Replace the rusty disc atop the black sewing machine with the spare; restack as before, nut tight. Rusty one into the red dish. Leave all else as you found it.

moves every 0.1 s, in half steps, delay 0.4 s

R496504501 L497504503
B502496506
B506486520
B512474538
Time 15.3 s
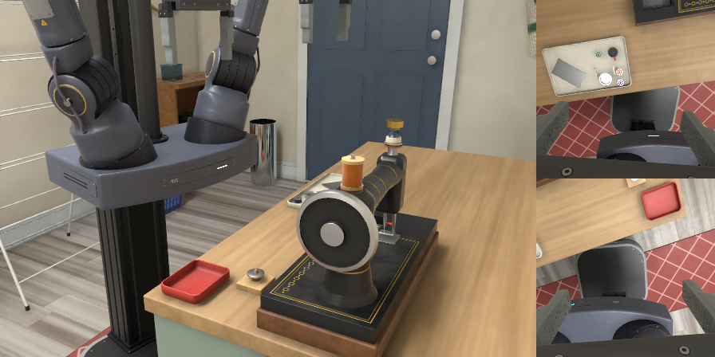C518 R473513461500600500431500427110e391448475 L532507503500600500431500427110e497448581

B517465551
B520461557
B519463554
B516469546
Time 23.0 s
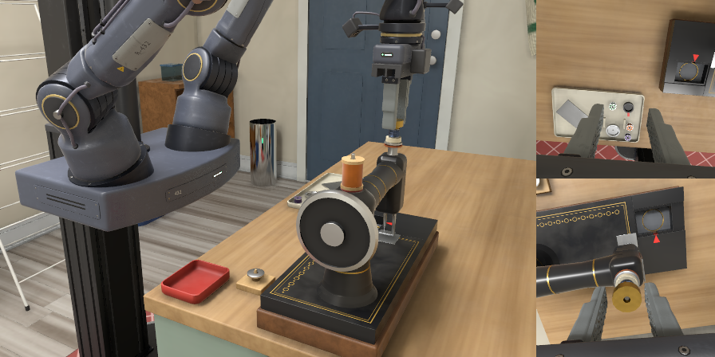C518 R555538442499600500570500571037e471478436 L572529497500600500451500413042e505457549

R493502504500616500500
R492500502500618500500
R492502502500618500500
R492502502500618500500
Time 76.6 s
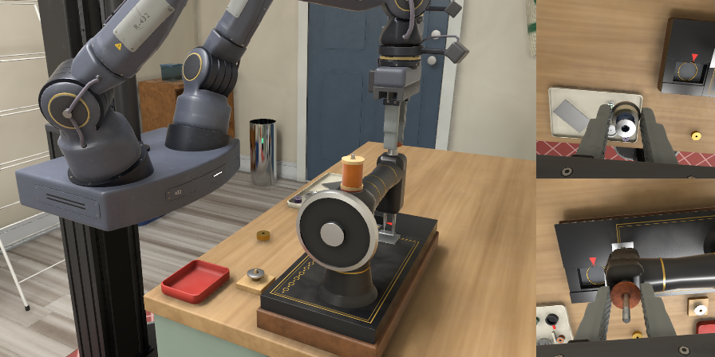C518 R555544442500600500451500413029e472471453 L571531496500600500451500413029e505456548

R455476492
R429494486
R407500481
R396504478
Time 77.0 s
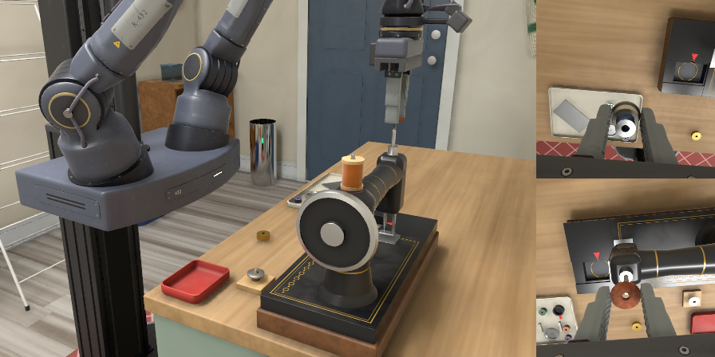C518 R554533442500600500451500413029e469468454 L571531496500600500451500413029e505456548

R393506477
R393508477
R392512478
R396520478
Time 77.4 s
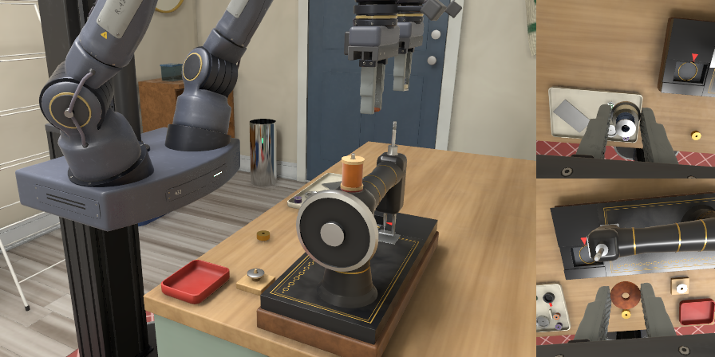C518 R539531439501600500451500413029e453457450 L570531496500600500451500413029e505456548

R402534479
R405546482
R412558485
R419570485500498500500
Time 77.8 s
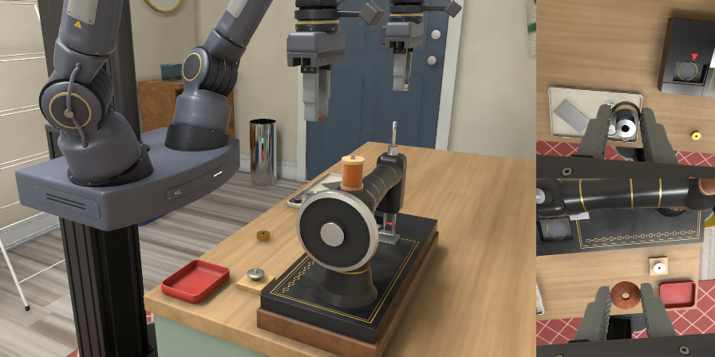C518 R516534433501600500451500413029e433449446 L570531496500600500451500413029e505457548

R429578486
R435584488
R437586488
R437586488
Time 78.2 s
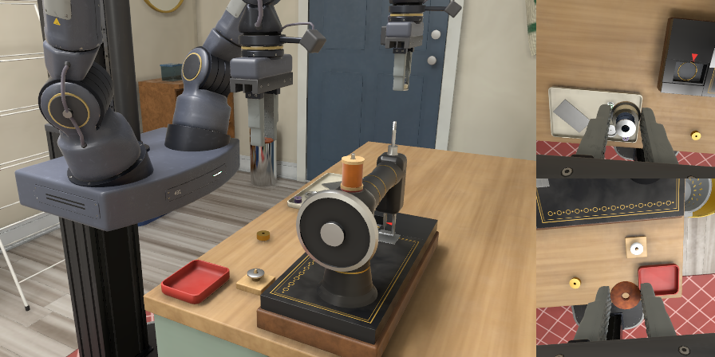C518 R496545429500600500451500413029e422448443 L570531496500600500451500413029e505457548

R439588487
R444588489500498500500
R456592493
R471592494
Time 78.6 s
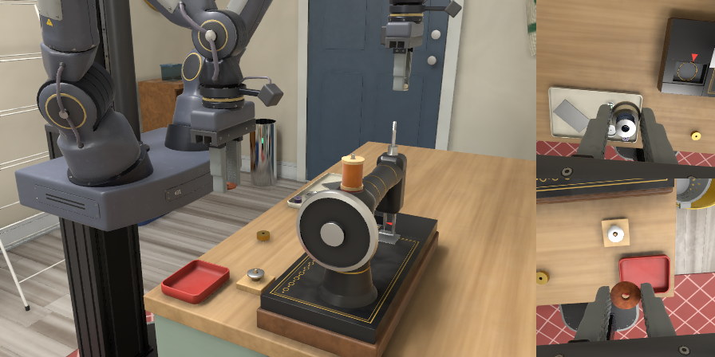C518 R483564426500600500452500412029e424449440 L570531496500600500451500413029e505457548

R485572498
R494548501
R497524502
hold
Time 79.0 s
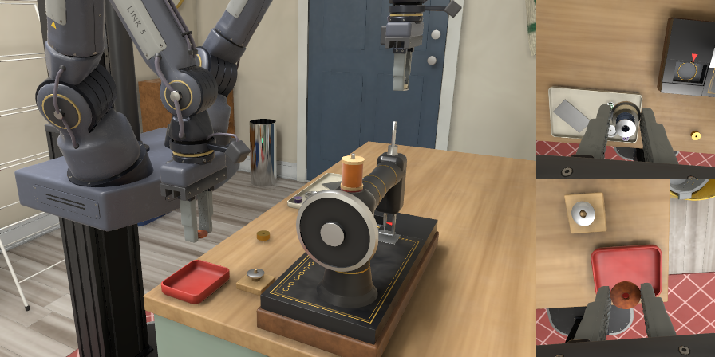C518 R472584424500600501453500412029e438455435 L570531496500600500451500413029e505457548

hold
hold
R500514507
R500526512
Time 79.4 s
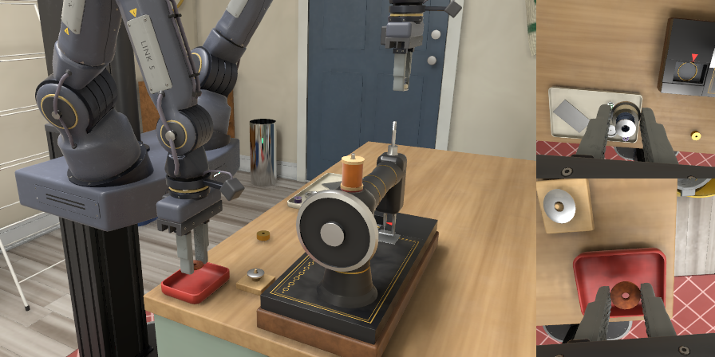C518 R471593423500600500453500412029e444459433 L570531496500600500451500413029e505457548

R499534510
R497534507
R497528502
R497518502498500501511
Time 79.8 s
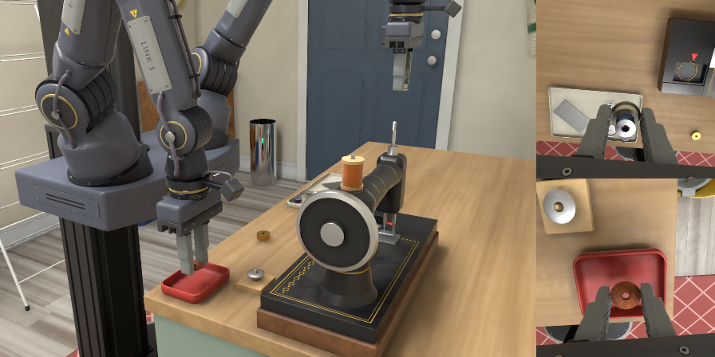C518 R472595424500600500453500412029e448460433 L570531496500600500451500413029e505457548

R497510502
hold
hold
hold
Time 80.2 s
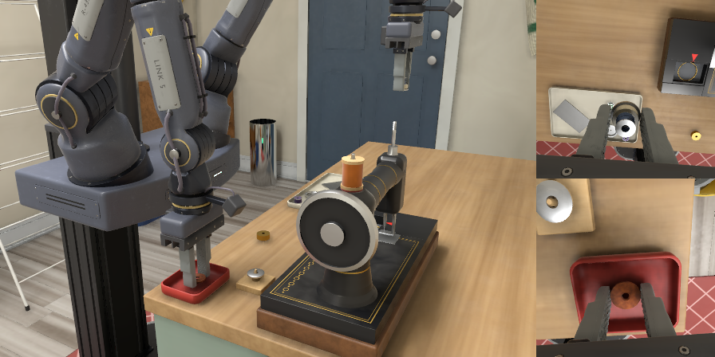C518 R472601425500600500453500412029e454465432 L570531496500600500451500413029e505457548

hold
hold
hold
R497484502
